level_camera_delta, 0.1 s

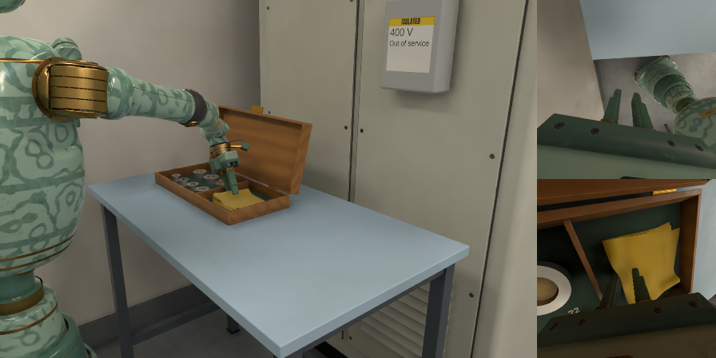R -119 460 1309, 27 89 -36, 54 -45 -71, 20. L -604 242 1354, 0 100 -1, 36 -1 -93, 20. Base. Camera 489, 0 30 95, 100 1 0

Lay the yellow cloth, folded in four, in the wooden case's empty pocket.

R496485506502500501500 L500500500 B500500500
